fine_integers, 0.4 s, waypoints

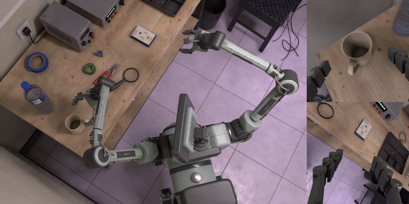R 501 -26 302, 50 33 -80, 85 -39 37, 66. L 319 521 123, -26 65 -72, 93 37 0, 116. Camera -181 303 1665, 30 -9 -95, -23 -97 2
50103,-2573,30171,24036,17241,9838,6604,31922,52141,12302,-13766,-20272,-5560,11600

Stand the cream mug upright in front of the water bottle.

50126,-2576,30179,24038,17248,9848,6604,33448,48268,17186,-13768,-20265,-5543,11600
